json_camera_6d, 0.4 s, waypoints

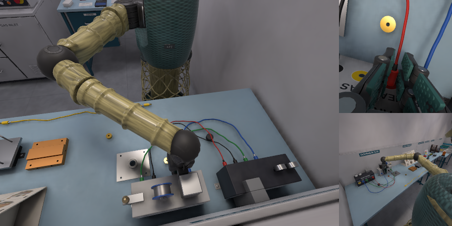R 30 217 609, -4 56 83, 98 -13 14, 14. Base. Camera 692, 3 -57 -82
{"arm": {"position": [0.030, 0.217, 0.609], "rotation": [-0.187, -0.820, 0.541, 0.982, -0.134, 0.136], "gripper": 0.014}, "base": [0.000, 0.000, 0.000]}

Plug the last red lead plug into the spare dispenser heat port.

{"arm": {"position": [0.031, 0.217, 0.609], "rotation": [-0.189, -0.815, 0.547, 0.981, -0.137, 0.135], "gripper": 0.028}, "base": [0.000, 0.000, -0.001]}
